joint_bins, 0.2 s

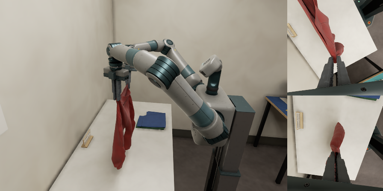R joints 139 39 -124 95 -46 81 -47, 580 -222 1330, 0 19 -98, -100 0 0, 3. L joints 142 19 -122 83 -41 89 -64, 579 113 1402, 0 0 -100, -92 39 0, 10. Torso joints 809. Base. Camera 347 1053 1869, 8 -90 -42, -99 -10 3

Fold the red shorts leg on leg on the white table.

128 124 129 125 124 134 130 2 128 127 123 132 129 122 145 12 128 128 128 128
